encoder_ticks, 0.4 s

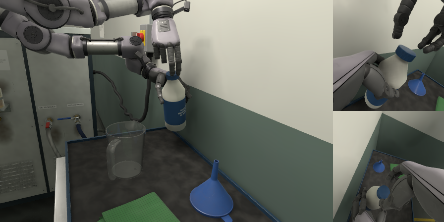R joints 64 -20 39 -32 -109 122, 676 -130 1288, 23 21 -95, -29 -92 -27, 58, tips 15 11 124, 24 83 126, 5 83 125, -11 40 66, -27 38 59. L joints 49 -19 41 37 -49 -7, 697 -104 1176, -8 -71 -70, -96 25 -15, 74, tips 15 -6 125, 25 -98 127, 5 -91 126, -15 -91 123, -37 -92 108. Torso joints 722. Camera 373 -718 1371, 41 85 -33, 91 -42 4
2778,1817,2488,1684,813,3431,58,15,11,124,24,83,126,5,83,125,-11,40,66,-27,38,59,2606,1835,2519,2474,1492,1969,74,15,-6,125,25,-98,127,5,-91,126,-15,-91,123,-37,-92,108,722

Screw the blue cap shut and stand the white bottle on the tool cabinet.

2752,1831,2544,1689,797,3378,58,15,10,124,23,83,126,5,83,125,-12,40,65,-27,38,59,2543,1853,2594,2496,1474,1978,58,21,-56,112,27,-82,129,2,-76,124,-15,-85,123,-38,-92,108,722
